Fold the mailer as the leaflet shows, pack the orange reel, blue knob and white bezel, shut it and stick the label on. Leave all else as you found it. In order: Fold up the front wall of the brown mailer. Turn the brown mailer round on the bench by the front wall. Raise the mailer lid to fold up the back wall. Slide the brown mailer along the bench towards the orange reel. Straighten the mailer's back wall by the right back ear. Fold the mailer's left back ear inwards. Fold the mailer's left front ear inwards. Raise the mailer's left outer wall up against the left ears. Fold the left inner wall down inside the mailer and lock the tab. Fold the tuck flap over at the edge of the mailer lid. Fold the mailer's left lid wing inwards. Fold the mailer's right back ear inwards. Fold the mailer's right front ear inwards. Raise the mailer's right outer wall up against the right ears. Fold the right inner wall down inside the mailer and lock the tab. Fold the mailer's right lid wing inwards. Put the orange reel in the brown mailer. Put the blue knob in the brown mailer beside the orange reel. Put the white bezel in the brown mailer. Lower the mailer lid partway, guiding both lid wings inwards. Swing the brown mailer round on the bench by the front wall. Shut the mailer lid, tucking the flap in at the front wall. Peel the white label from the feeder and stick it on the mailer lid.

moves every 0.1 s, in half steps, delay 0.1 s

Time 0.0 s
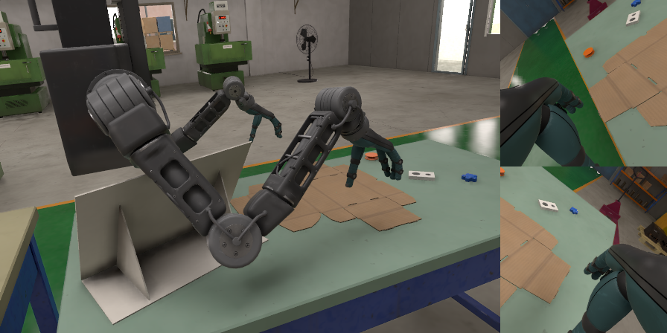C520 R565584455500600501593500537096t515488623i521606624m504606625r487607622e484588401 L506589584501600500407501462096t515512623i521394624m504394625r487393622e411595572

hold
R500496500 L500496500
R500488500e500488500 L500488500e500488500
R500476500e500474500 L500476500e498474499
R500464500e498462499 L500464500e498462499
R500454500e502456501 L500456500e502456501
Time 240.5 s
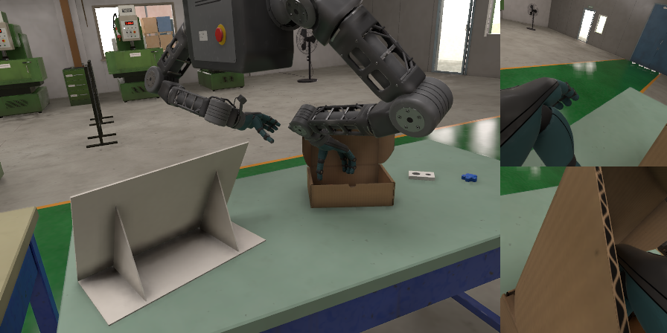C520 R559604524502600501589498545086t515495624i521596625m504597625r487597622e586539441 L515578552577563491481510402096t515525615i521381616m504381617r487380614e414534596

R603442425496490514500e532374386
R614456436496494514500e515376396
R623464449497496512500e501390418
R631472470498496508500e499416448
R638476493498496503500e504444474
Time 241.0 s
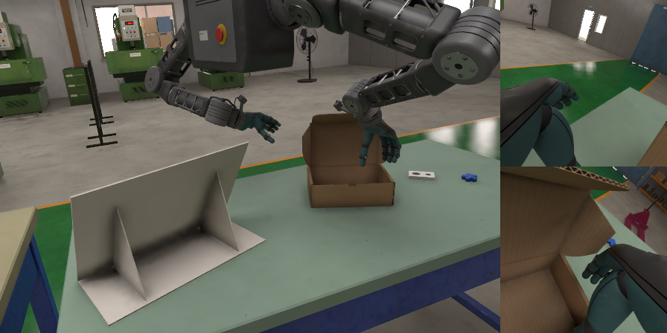C520 R588591507491600498586509551084t515497624i521596625m504597625r487597622e593508414 L515578552577563491481510402096t515525615i521381616m504381617r487380614e414534596

R638482517500494500500e512472503
R635486532501494498500e521488523
R632490541501494498500e529498537
R632492548502492497500e532506548
R629496554503492495500e534510556
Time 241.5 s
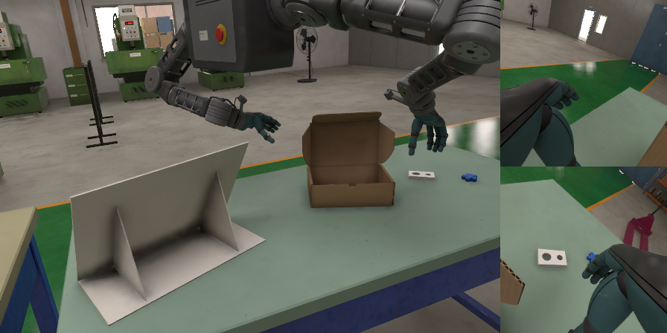C520 R624587514491600497583509556084t515497624i521596625m504597625r487597622e597500416 L515578552577563491481510402096t515525615i521381616m504381617r487380614e414534596

R628498555503494495500e535510566
R627506557503494495500e534514575
R624516558502496492500e530520582
R615540554502498492500e525530593
R603566550502500492500e517538602
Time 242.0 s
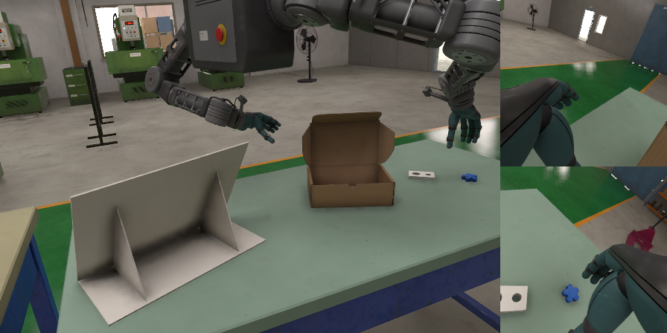C520 R658589529496600499580504560084t515497624i521596625m504597625r487597622e606504434 L515578552577563491481510402096t515525615i521381616m504381617r487380614e414534596

R578590537
R551598524500502496500
R523572509
hold
hold
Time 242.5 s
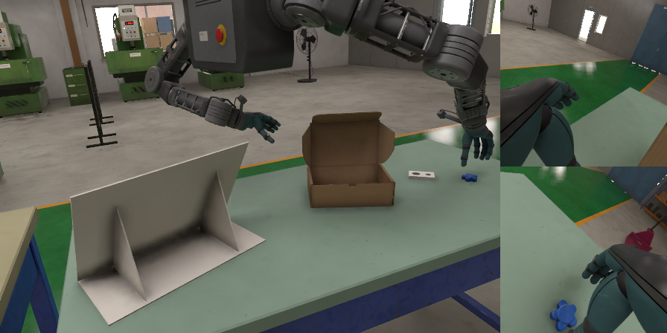C520 R673608537499600501580501560084t515497624i521596625m504597625r487597622e607514458 L515578552577563491481510402096t515525615i521381616m504381617r487380614e414534596

R499502497
R497508501t500507500i500493500m500495500r500495500
R498530503
R498552503t500507500i500493500m500495500r500495500
R495560504t499504500i500496500m500495500r500495500
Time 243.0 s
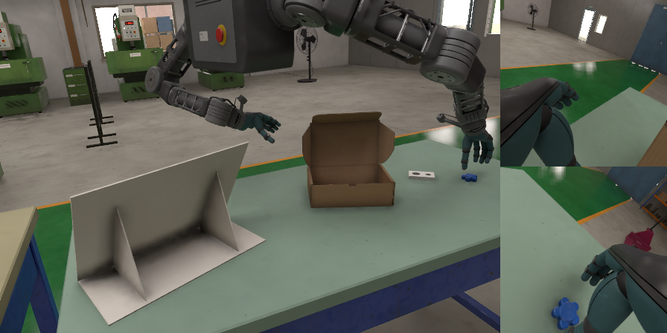C520 R673612537499600500580500560073t516503624i521590625m504592625r488593622e606516459 L515578552577563491481510402096t515525615i521381616m504381617r487380614e414534596

R497554501m500499500r500495500
R500540500t500507500i500496500m500499500
R503526499t500501500i500500501m500498500
R500512500m500497500
Ri500501500
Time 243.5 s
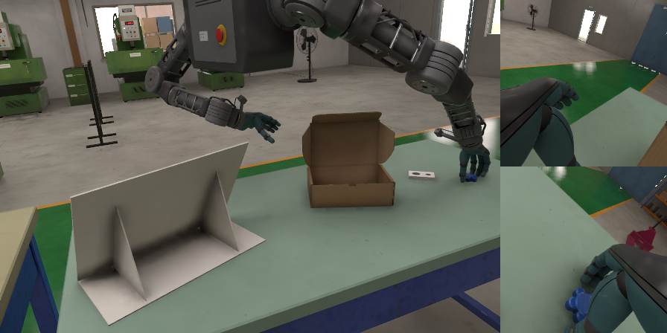C520 R673622537500600501580500560063t515509624i521585625m504588625r488588622e603523468 L515578552577563491481510402096t515525615i521381616m504381617r487380614e414534596

hold
R497506498i499502499
Rt500506500i499495500m500495500r500495500
R497504498
R497502498i500494500r500495500
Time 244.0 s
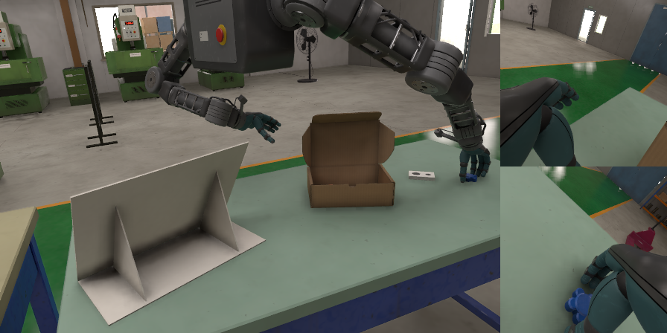C520 R673622537500600501580500560064t515507624i521585625m504587625r488587622e603523468 L515578552577563491481510402096t515525615i521381616m504381617r487380614e414534596

Rt500505500i500495500m500495500r500495500
Rt500504500i500495500m500495500r500495500
Rt500504500i500495500r500495500
Rt500504500i500495500m500495500r500495500
Rt500504500i500495500m500496500r500495500
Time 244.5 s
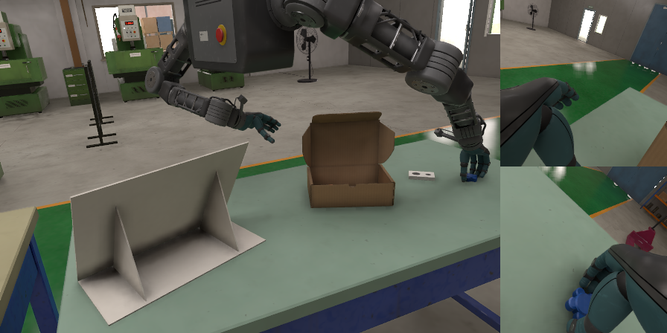C520 R673622537500600501580500560048t515516624i521578625m504578625r488577622e603523468 L515578552577563491481510402096t515525615i521381616m504381617r487380614e414534596

Rt500504500i500495500m500496500r500495500
Ri501495500m500496500r500495500
Rt500499500i501495500m500501500r500495500
Ri500495500m500501500r500495500
R497502498t500501500i499500500m500499500r500499500
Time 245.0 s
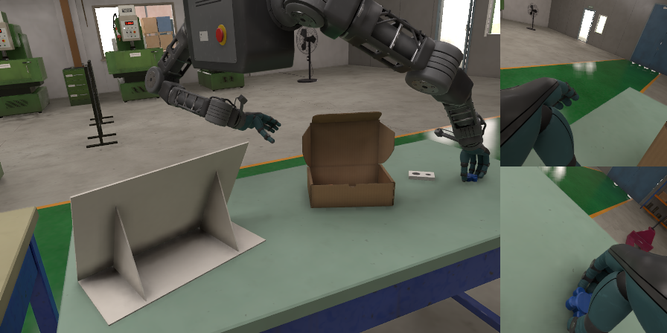C520 R673622537500600501580500560042t515517624i521573625m504575625r488569622e603523468 L515578552577563491481510402096t515525615i521381616m504381617r487380614e414534596

R497498498t500509499i500496499m500497500
R498488496t501517497i500492498m500495499
R498468499t501521496i500489498m500494499e514476478
R500454500t501515497i500491498
R501466498t501512498r500499500
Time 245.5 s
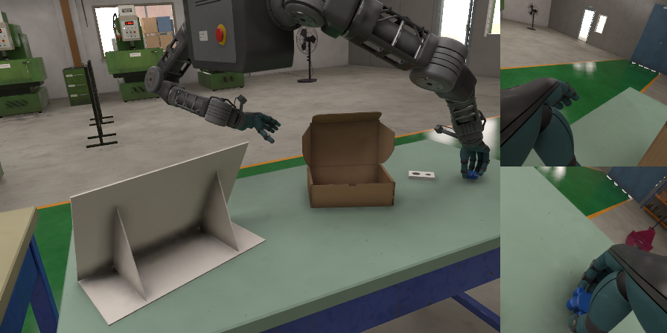C520 R672619537499600500580500560038t515521624i521572625m504575625r488569622e604521465 L515578552577563491481510402096t515525615i521381616m504381617r487380614e414534596

Rm500493498
R499498502
Ri499492499r500499500
hold
hold
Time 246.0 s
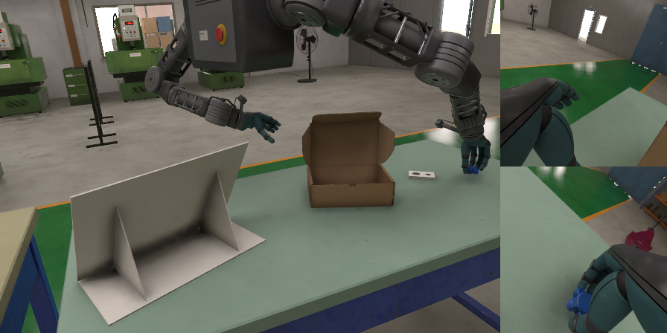C520 R673615537499600500580500560038t515520624i521571625m504574625r488568622e605518462 L515578552577563491481510402096t515525615i521381616m504381617r487380614e414534596

R457482478494496510500
R414462457488494519500
R393452441487494520500t502514497
R388454445488494519500t502516497i500491498e499456406
R385456450491496515500t502518496i500489497m500493498e494458414
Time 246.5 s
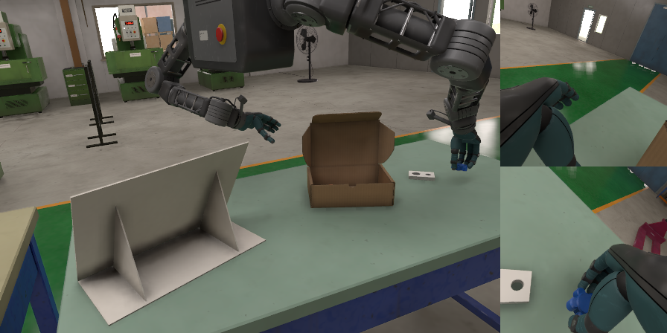C520 R655607528488599493577513562038t515520624i521571625m504574625r488567622e606512447 L515578552577563491481509402096t515525615i521381616m504381617r487380614e414534596

R385456450491500511500t502519496e486464419
R384458448491504506500e479472424
R382462451493504503500e474476428
R380466454497506501500e471480433
R377468455499508497500e470484442
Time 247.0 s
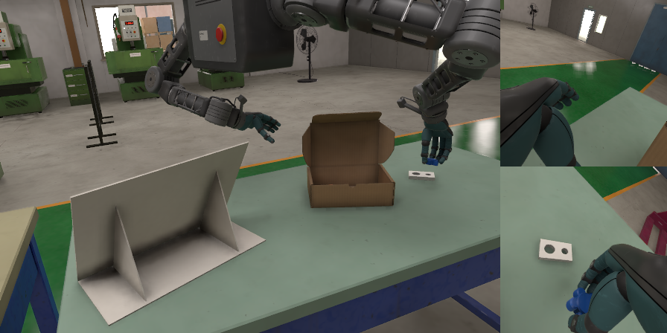C520 R625596515483598487577522560037t515520624i521571625m504574625r488567622e602504426 L515578552577563491481510402096t515525615i521381616m504381617r487380614e414534596

R374474460499510494500
R373482469501510494500
R372498480502510492500
R371512489502510492500
R374528502504508493500e494556525
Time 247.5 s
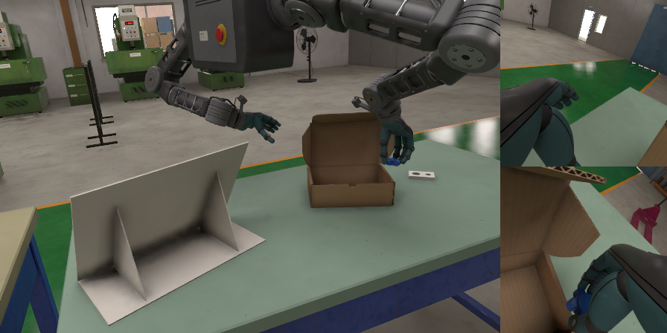C520 R592592506488599490584516553037t515520624i521571625m504574625r488567622e595503414 L515578552577563491481510402096t515525615i521381616m504381617r487380614e414534596

R379544513507506493500t502516497i499491499e494574544
R386558521508506491500t502514498i499492499m500494499
R393570526508506491500t502513498i499493499
R410580524508504491500i500492498m500495499
R429584520506504490500t501513497e463578552
